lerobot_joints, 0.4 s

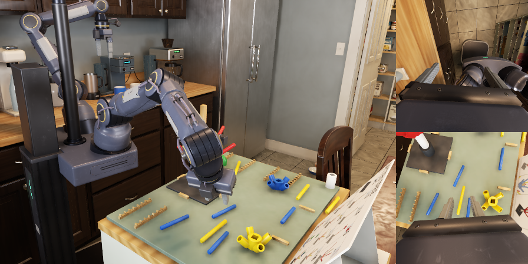R joints 90 46 -32 41 52 102 42, 61 -744 136, 48 24 -84, 45 -89 0, 40. L joints -33 -18 -7 99 -21 107 22, 249 249 408, 0 0 -100, 0 -100 0, 110. Torso joints 585. Base. Camera -473 -1258 580, 63 70 -33, 75 -66 2
{"right_j1.pos": 89.5, "right_j2.pos": 46.4, "right_j3.pos": -32.3, "right_j4.pos": 41.3, "right_j5.pos": 51.6, "right_j6.pos": 101.8, "right_j7.pos": 42.2, "right_grip.pos": 36, "left_j1.pos": -33.2, "left_j2.pos": -17.7, "left_j3.pos": -6.5, "left_j4.pos": 99.0, "left_j5.pos": -20.7, "left_j6.pos": 107.1, "left_j7.pos": 22.5, "left_grip.pos": 100, "t1.pos": 585.1, "forward.pos": 0.0, "left.pos": 0.0, "turn_left.pos": 0.0}

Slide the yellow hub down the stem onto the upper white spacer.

{"right_j1.pos": 90.2, "right_j2.pos": 46.7, "right_j3.pos": -31.7, "right_j4.pos": 41.9, "right_j5.pos": 54.2, "right_j6.pos": 99.7, "right_j7.pos": 46.9, "right_grip.pos": 36, "left_j1.pos": -33.2, "left_j2.pos": -17.7, "left_j3.pos": -6.5, "left_j4.pos": 99.0, "left_j5.pos": -20.7, "left_j6.pos": 107.1, "left_j7.pos": 22.5, "left_grip.pos": 100, "t1.pos": 585.1, "forward.pos": 0.0, "left.pos": 0.0, "turn_left.pos": 0.0}
